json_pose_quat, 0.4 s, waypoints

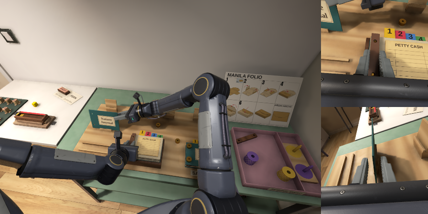R 620 -44 109, 43 84 -33, 82 -52 -26, 24. L 442 -61 100, 67 -41 -61, -52 -85 0, 18. Base. Camera 48 -34 713, 64 -29 -71, -41 -91 0
{"right": {"position": [0.620, -0.044, 0.109], "rotation": [0.367, -0.747, -0.328, -0.446], "gripper": 0.024}, "left": {"position": [0.442, -0.061, 0.100], "rotation": [0.118, 0.865, -0.242, 0.423], "gripper": 0.018}, "base": [0.000, 0.000, 0.000]}

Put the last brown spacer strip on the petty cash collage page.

{"right": {"position": [0.624, -0.035, 0.105], "rotation": [0.365, -0.749, -0.325, -0.448]}, "left": {"position": [0.442, -0.060, 0.094], "gripper": 0.015}}
